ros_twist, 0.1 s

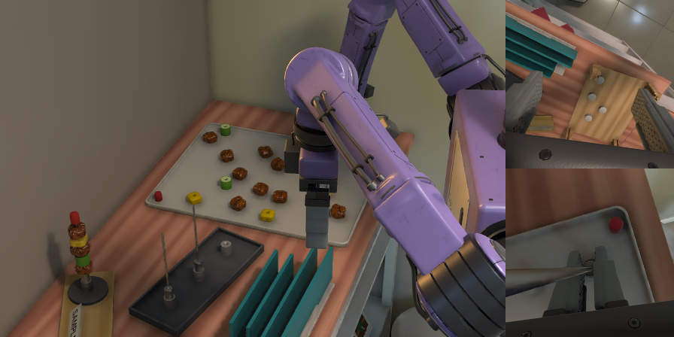R 278 -563 52, -19 -51 -84, -94 34 0, 14. L 342 165 402, 0 0 -100, 0 100 0, 94. Base. Camera 313 1070 1089, 11 -82 -56, -99 -11 -3

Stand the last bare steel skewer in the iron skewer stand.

right_twist: {linear: {x: 0.000, y: 0.001, z: 0.080}, angular: {x: 0.00, y: 0.00, z: 0.00}}
right_gripper: {position: 0.000}
left_twist: {linear: {x: 0.000, y: 0.000, z: 0.000}, angular: {x: 0.00, y: 0.00, z: 0.00}}
left_gripper: {position: 0.094}
cmd_vel: {linear: {x: 0.000, y: 0.000}, angular: {z: 0.00}}
